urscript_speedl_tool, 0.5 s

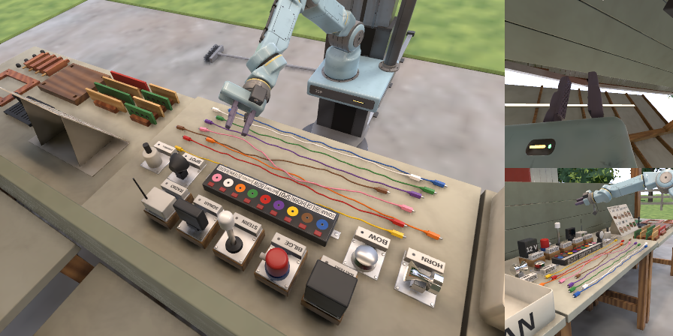R -60 445 478, -31 26 -91, 85 50 -15, 28. Camera 768, -7 77 63, 100 9 0

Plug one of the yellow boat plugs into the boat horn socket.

speedl(in_tool([-0.082, 0.213, 0.053, -0.56, -0.13, -0.06]), a=5)
rq_move(156)
